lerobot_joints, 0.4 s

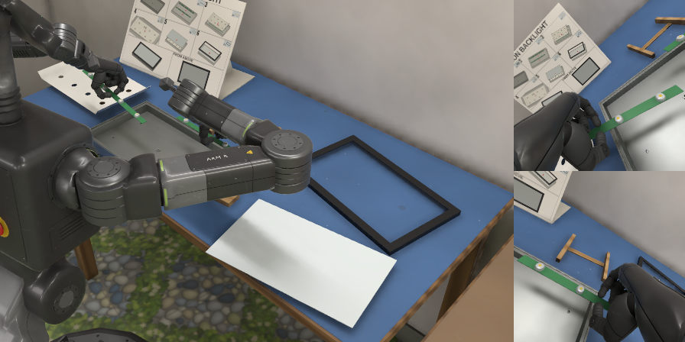R joints 95 45 -91 123 -130 83 -84, 488 -130 87, 4 13 -99, 98 -22 1, 2, tips 18 34 106, 18 58 108, 6 44 66, -9 41 60, -21 41 54. L joints 95 61 -86 121 62 -69 53, 488 212 107, 0 0 -100, -98 21 0, 2, tips 18 -34 106, 19 -58 108, 6 -44 66, -10 -41 59, -21 -41 54. Torso joints 215. Base. Camera -485 -864 971, 66 41 -63, 53 -85 0
{"right_j1.pos": 95.3, "right_j2.pos": 44.7, "right_j3.pos": -90.5, "right_j4.pos": 122.8, "right_j5.pos": -130.0, "right_j6.pos": 83.4, "right_j7.pos": -84.1, "right_grip.pos": 2, "right_thumb_x.pos": 17.8, "right_thumb_y.pos": 33.8, "right_thumb_z.pos": 105.9, "right_index_x.pos": 18.2, "right_index_y.pos": 58.2, "right_index_z.pos": 108.5, "right_middle_x.pos": 6.2, "right_middle_y.pos": 43.6, "right_middle_z.pos": 66.3, "right_ring_x.pos": -9.5, "right_ring_y.pos": 41.1, "right_ring_z.pos": 59.7, "right_little_x.pos": -21.2, "right_little_y.pos": 40.9, "right_little_z.pos": 53.6, "left_j1.pos": 95.5, "left_j2.pos": 61.1, "left_j3.pos": -85.8, "left_j4.pos": 121.3, "left_j5.pos": 62.2, "left_j6.pos": -68.8, "left_j7.pos": 52.6, "left_grip.pos": 2, "left_thumb_x.pos": 18.0, "left_thumb_y.pos": -33.9, "left_thumb_z.pos": 106.3, "left_index_x.pos": 18.5, "left_index_y.pos": -57.7, "left_index_z.pos": 108.2, "left_middle_x.pos": 6.3, "left_middle_y.pos": -43.6, "left_middle_z.pos": 66.4, "left_ring_x.pos": -10.2, "left_ring_y.pos": -41.4, "left_ring_z.pos": 59.2, "left_little_x.pos": -21.4, "left_little_y.pos": -40.9, "left_little_z.pos": 53.6, "t1.pos": 214.7, "forward.pos": 0.0, "left.pos": 0.0, "turn_left.pos": 0.0}

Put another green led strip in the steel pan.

{"right_j1.pos": 95.2, "right_j2.pos": 45.0, "right_j3.pos": -90.5, "right_j4.pos": 123.0, "right_j5.pos": -130.1, "right_j6.pos": 83.2, "right_j7.pos": -84.2, "right_grip.pos": 0, "right_thumb_x.pos": 17.8, "right_thumb_y.pos": 35.5, "right_thumb_z.pos": 104.5, "right_index_x.pos": 19.2, "right_index_y.pos": 54.2, "right_index_z.pos": 105.5, "right_middle_x.pos": 6.2, "right_middle_y.pos": 43.6, "right_middle_z.pos": 66.2, "right_ring_x.pos": -10.5, "right_ring_y.pos": 42.0, "right_ring_z.pos": 58.7, "right_little_x.pos": -20.9, "right_little_y.pos": 41.0, "right_little_z.pos": 53.4, "left_j1.pos": 95.6, "left_j2.pos": 60.9, "left_j3.pos": -85.8, "left_j4.pos": 121.5, "left_j5.pos": 62.2, "left_j6.pos": -69.0, "left_j7.pos": 52.8, "left_grip.pos": 0, "left_thumb_x.pos": 18.8, "left_thumb_y.pos": -37.7, "left_thumb_z.pos": 104.5, "left_index_x.pos": 19.0, "left_index_y.pos": -54.6, "left_index_z.pos": 106.7, "left_middle_x.pos": 6.3, "left_middle_y.pos": -43.6, "left_middle_z.pos": 66.9, "left_ring_x.pos": -10.4, "left_ring_y.pos": -41.7, "left_ring_z.pos": 58.9, "left_little_x.pos": -20.9, "left_little_y.pos": -40.1, "left_little_z.pos": 54.0, "t1.pos": 214.7, "forward.pos": 13.8, "left.pos": 102.9, "turn_left.pos": 0.5}
